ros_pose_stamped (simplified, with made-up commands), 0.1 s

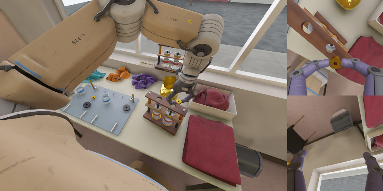R 460 -432 370, 40 -10 -91, 26 97 0, 126, tips 0 -74 146, 0 74 147. L 437 99 225, 0 1 -100, 74 -67 0, 18, tips 0 18 130, 0 -17 130. Base. Head 36 48. Camera 91 44 627, 54 39 -74, 59 -81 0
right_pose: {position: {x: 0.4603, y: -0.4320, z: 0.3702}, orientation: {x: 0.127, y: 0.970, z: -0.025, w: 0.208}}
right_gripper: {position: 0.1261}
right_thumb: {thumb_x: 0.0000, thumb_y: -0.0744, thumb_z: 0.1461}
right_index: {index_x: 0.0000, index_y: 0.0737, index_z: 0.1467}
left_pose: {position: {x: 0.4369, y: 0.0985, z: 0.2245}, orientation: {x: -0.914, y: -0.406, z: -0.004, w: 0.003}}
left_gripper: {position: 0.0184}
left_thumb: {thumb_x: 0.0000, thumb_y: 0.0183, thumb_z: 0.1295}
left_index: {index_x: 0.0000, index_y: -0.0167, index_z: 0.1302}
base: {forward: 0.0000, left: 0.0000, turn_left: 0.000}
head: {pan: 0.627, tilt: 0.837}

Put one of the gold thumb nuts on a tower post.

right_pose: {position: {x: 0.4603, y: -0.4320, z: 0.3701}, orientation: {x: 0.127, y: 0.970, z: -0.026, w: 0.208}}
right_index: {index_x: 0.0000, index_y: 0.0736, index_z: 0.1468}
left_pose: {position: {x: 0.4277, y: 0.0758, z: 0.2244}, orientation: {x: -0.924, y: -0.382, z: 0.000, w: -0.002}}
left_gripper: {position: 0.0036}
left_thumb: {thumb_x: 0.0000, thumb_y: 0.0108, thumb_z: 0.1260}
left_index: {index_x: 0.0000, index_y: -0.0037, index_z: 0.1239}
base: {forward: 0.0000, left: -0.0002, turn_left: 0.000}
head: {pan: 0.626, tilt: 0.837}
